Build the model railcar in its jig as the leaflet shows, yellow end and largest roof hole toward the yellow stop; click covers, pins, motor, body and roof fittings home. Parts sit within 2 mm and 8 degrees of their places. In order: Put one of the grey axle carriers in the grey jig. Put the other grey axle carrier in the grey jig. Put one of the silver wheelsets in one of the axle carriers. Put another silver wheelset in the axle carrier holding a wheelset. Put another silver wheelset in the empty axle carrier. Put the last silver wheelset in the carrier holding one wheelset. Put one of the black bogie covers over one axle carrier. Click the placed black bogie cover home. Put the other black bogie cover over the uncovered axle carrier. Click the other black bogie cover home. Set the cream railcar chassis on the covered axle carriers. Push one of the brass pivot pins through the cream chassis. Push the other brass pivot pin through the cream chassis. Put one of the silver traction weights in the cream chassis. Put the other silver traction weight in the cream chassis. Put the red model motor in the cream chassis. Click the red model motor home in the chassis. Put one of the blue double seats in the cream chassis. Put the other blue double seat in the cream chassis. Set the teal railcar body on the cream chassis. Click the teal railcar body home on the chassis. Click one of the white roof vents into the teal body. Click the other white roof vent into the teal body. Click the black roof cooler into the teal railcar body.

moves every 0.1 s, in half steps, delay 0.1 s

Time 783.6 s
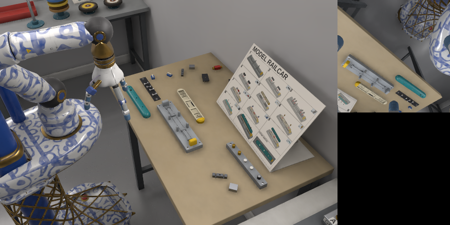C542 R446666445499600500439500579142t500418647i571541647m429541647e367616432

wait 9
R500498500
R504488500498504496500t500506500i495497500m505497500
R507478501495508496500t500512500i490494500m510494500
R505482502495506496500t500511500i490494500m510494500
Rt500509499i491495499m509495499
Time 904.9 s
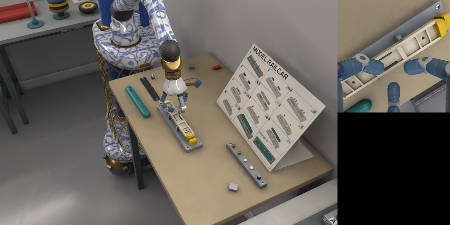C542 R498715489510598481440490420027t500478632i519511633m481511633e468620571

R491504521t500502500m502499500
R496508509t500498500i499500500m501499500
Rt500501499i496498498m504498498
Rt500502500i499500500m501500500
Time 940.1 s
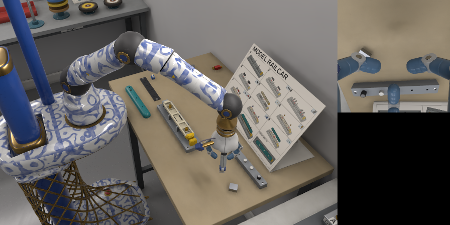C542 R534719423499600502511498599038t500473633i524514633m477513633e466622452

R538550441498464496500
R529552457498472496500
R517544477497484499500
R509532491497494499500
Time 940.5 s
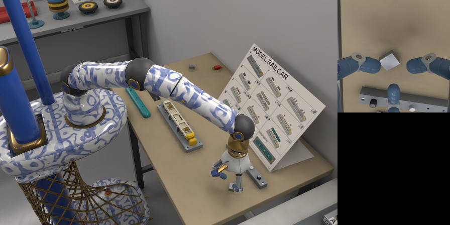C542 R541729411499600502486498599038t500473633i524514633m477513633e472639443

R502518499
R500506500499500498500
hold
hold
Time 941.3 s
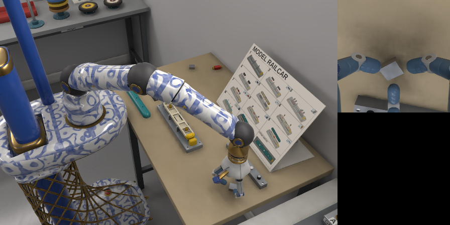C542 R542734411499600501481499598038t500473633i524514633m477513633e473642443

R500512500
R500510500
hold
R500502500
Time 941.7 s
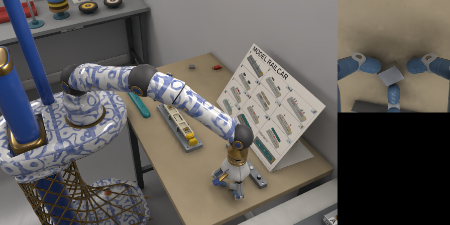C542 R542737411499600501481499598038t500473633i524514633m477513633e474644442

Rt500504500i498499500m502499500
Rt500509500i493496500m507496500
Rt500512500i490494500m510494500
Rt500510500i490494500m510494500
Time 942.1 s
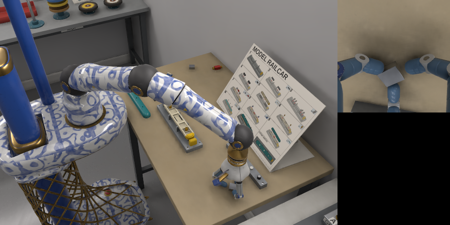C542 R542737411499600501481499598029t500478633i520512633m480512633e474644442

Rt500498499i500500499m501498498
Rt500499496i500500497m503496495
Rm503496495
Rt500505498i496498498m505495497
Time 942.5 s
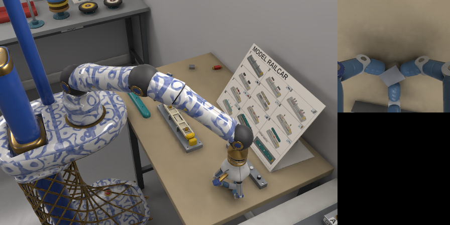C542 R542737411499600501481499598025t500478632i516509631m482511632e474644442

Ri497498500m504496499
Rt500505499
Ri499499500m504495498
R500496500t500503498
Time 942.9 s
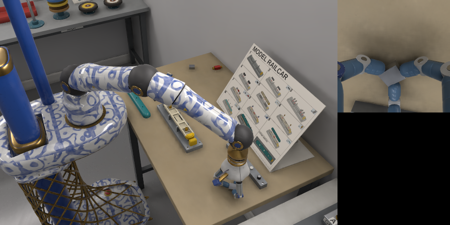C542 R542737411499600501481499598024t500478633i515509632m482511633e474644442

R499480503
R495458507500502500500
R484434525499510498500
R471420548499518498500
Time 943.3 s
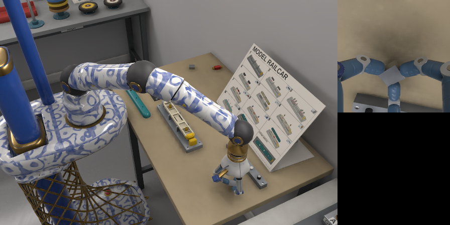C542 R541731412500600501482499598024t500478633i515509632m482511633e473641443

R457422571500528500500t500504498
R447436588501534502500i499498499m504495497
R442452598501536502500t500505498
R439464601498538501500
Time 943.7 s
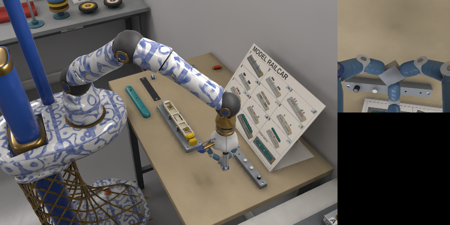C542 R532717428501600500503500600024t500478633i515508632m482511633e465621452

R437476602498540501500m504494497
R438484604501540502500
R438494604501538502500
R436500605501540502500
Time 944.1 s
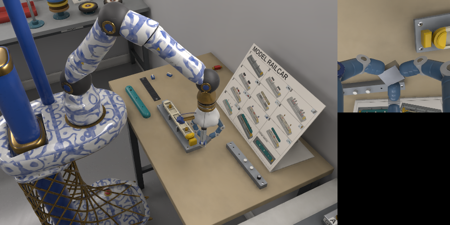C542 R521713446501600498527502596024t500478633i516508632m482511633e455606465

R436510605499540503500
R441518600499538503500
R449530587502532504500
R459536568502526504500
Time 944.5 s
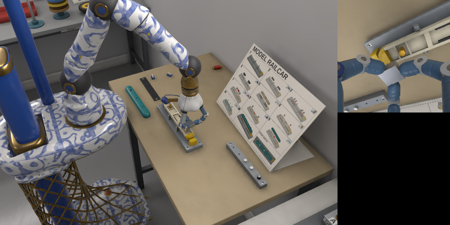C542 R507715470499600497555503583024t500478634i516508632m482511633e448599477

R475536541501516502500
R488528520
R495516507
hold
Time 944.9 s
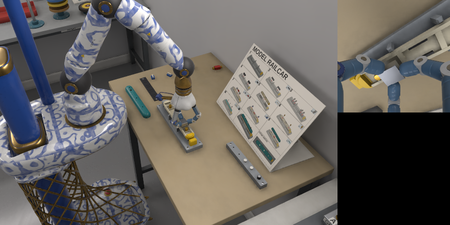C542 R502722478498600497563504577024t500478634i516508632m482511633e449599481

hold
hold
R500504500498502501500
R501508502496504502500
R501508502496502502500
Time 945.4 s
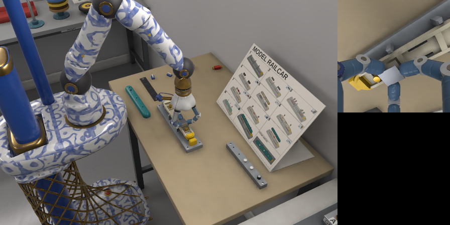C542 R502723478498600497564504577024t500478634i516508632m482511633e450600482

R500506500
R500506500
R500506500
R500504500
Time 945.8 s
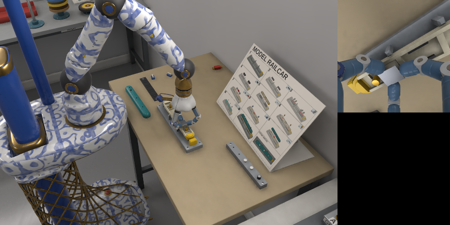C542 R502725478497600495564506576024t500478634i516508632m482511634e451601482

R500502500
hold
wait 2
Rt500502499i499499500m502497499
Rt500500499i499500500m501500500
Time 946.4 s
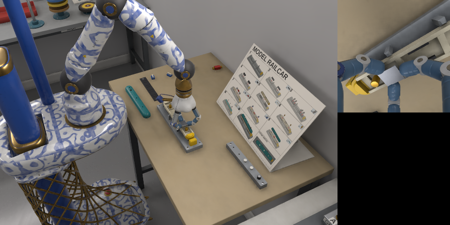C542 R502725478497600495564506576024t500478634i516508632m482511633e452601482

Rt500499500i501501500m499501500
Rt500498500i502501500m498501500
Rt500498500i503501500m497501500
Rt500497500i503502500m497502500
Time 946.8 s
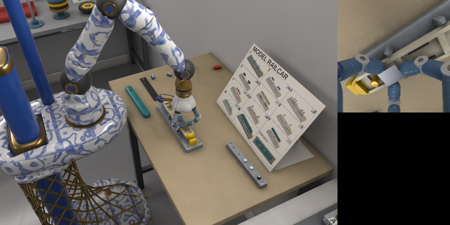C542 R502725478497600495564506576027t500476634i516509632m481511633e452601482

Rt500496500i506504500m494503500
Rt500498499
Rm498501499
hold
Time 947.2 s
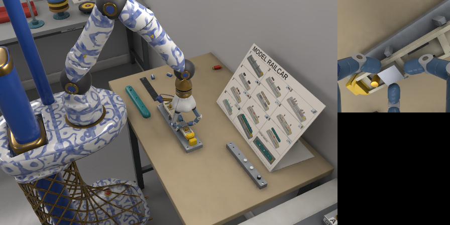C542 R502725478497600495564506576037t500473633i522512632m476514633e452601482

hold
hold
R501482502
R501464511
R506452540
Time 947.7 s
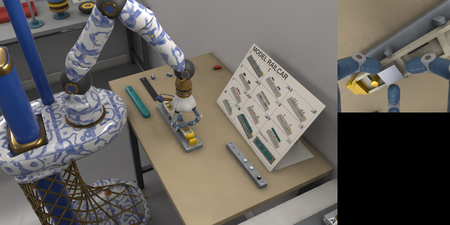C542 R502724478496600495564506576038t500473633i523513632m476514632e451600482

R511452574500498500500
R514460606
R518470625503496501500
R518480634504496500500
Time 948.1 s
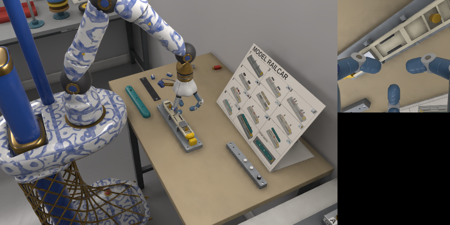C542 R505714492497600495564506577038t500473633i523513632m476514632e446598488

R519486635504496500500
R517494636502496499500
R519498635502494499500
R519502635504496498500
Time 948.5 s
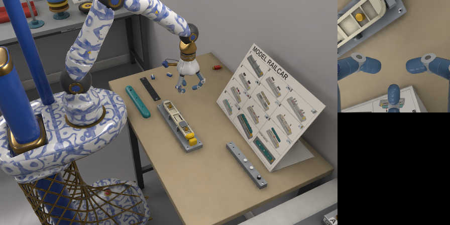C542 R509711520497600496561505579038t500473633i523513632m476514632e450601497

R519506635504496498500
R519510635504496498500
R518514634504494498500
R517520632
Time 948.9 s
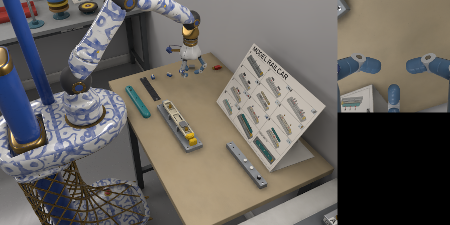C542 R513712548497600497559504581038t500473633i523513632m476514632e457609510

R517528632504496498500
R518538629505496497500
R518548622505496497500
R515558599504496498500
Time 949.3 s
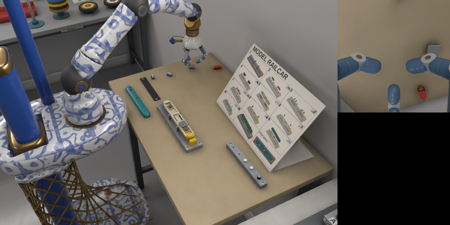C542 R517718576498600498556503583038t500473633i523513632m476514632e464624525

R512562573
R509552541503498496500
R504538516
R503520501
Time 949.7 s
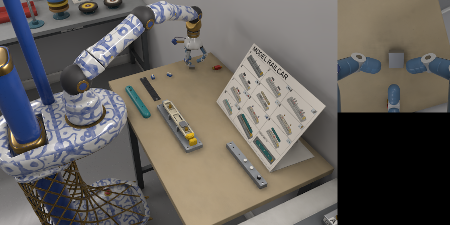C542 R520729592498600499555502584038t500473633i523513632m476514632e467642537

hold
hold
R502498499
hold
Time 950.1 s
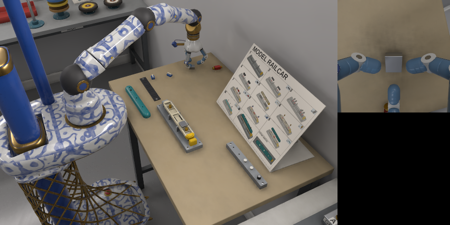C542 R520732593499600500555501584038t500473633i523513632m476514632e468643537

R500500500
R500510500
R498518501
R500520500
R499518498
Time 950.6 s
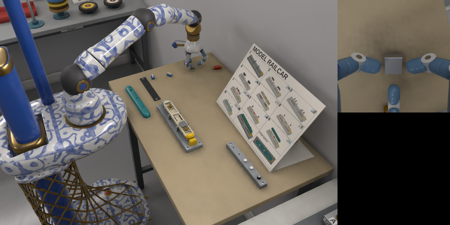C542 R520734593499600500555501584038t500473633i523513632m476514632e468644537

R499514498
R500510500
hold
hold
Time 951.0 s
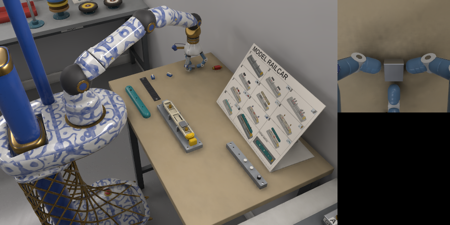C542 R520737593499600500555501584038t500473633i523513632m476514632e468645538

Rt500504500i498499500m502499500
Rt500510500i493496500m507496500
Rt500513500i490495500m510494500
Rt500510500i490495500m510494500
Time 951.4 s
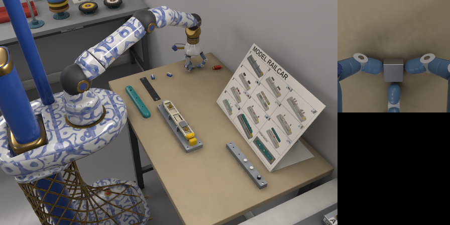C542 R520737593499600500555501584032t500477633i521512632m478513632e468645538

Rt500498498i499498498m500500499
Rt500499496i497495495m499501497
hold
Rt500505498i495495497m503498499
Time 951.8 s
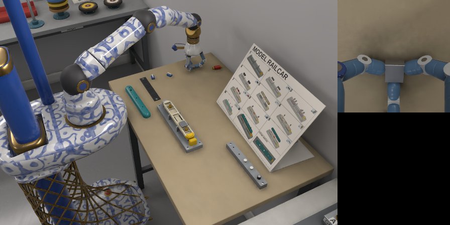C542 R520737593499600500555501584026t500479633i518512633m483510632e468645538

Ri496495499
hold
hold
R499480498t500503499i497495498m500499500
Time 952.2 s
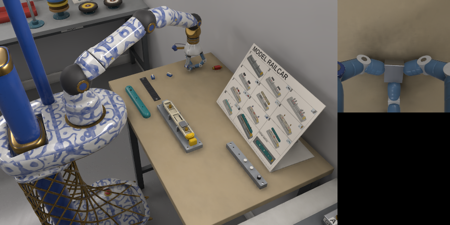C542 R520737593499600500555501584024t500479633i518512633m485509631e468645538

R498458492501502502500
R493430474501508502500
R488416452500514500500t500504498
R481416428500522500500
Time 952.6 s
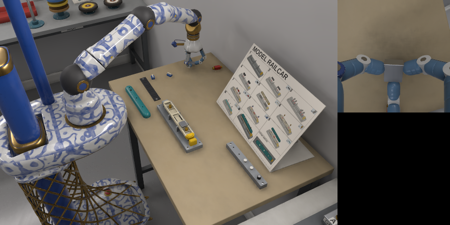C542 R519729591499600500557501582025t500478634i518511634m484509632e467639535

R477428408498530501500i496495497m501499499
R474442393498534501500i496494497
R471454388499536503500
R469466385499536503500
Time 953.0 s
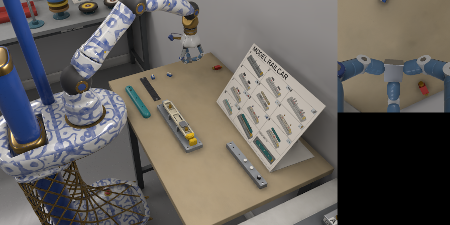C542 R515714573500600500571500570024t500478634i518511634m485509631e460618523

R469474385497536504500
R470482382497536504500
R470488382499538503500
R470494382498538501500
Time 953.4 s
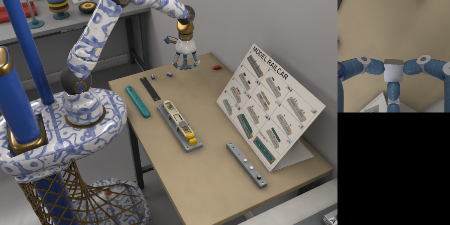C542 R508709550499600501587501550024t500478634i519511634m485509631e451604510

R468500383498538501500
R470508382497536504500
R470514382497536504500
R472524385498536501500
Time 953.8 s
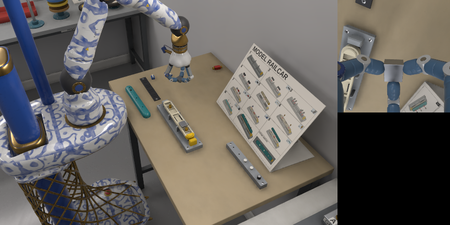C542 R501709525499600501597501525024t500478634i519511634m485509631e442597500

R470532391498534501500
R475542409498530501500
R482548433498522501500
R490544460498512501500
